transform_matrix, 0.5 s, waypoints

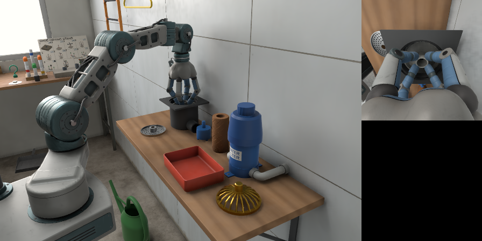R 639 177 109, 0 0 -100, 52 -86 0, 27, tips 0 -23 157, 23 0 157, 0 24 157, -23 0 157. Base. Camera -103 -670 484, 60 70 -38, 75 -66 -4
matrix: 0.857 0.516 0.003 0.639 0.516 -0.857 -0.002 0.177 0.001 0.004 -1.000 0.109; gripper: 0.027; thumb: 0.000 -0.023 0.157; index: 0.023 0.000 0.157; middle: 0.000 0.024 0.157; ring: -0.023 0.000 0.157
base: 0.000 0.000 0.000

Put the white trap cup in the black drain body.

matrix: 0.857 0.516 0.005 0.639 0.516 -0.856 -0.005 0.177 0.002 0.007 -1.000 0.087; gripper: 0.013; thumb: 0.000 -0.012 0.153; index: 0.007 0.000 0.150; middle: 0.000 0.006 0.149; ring: -0.007 0.000 0.150
base: -0.001 0.000 0.001
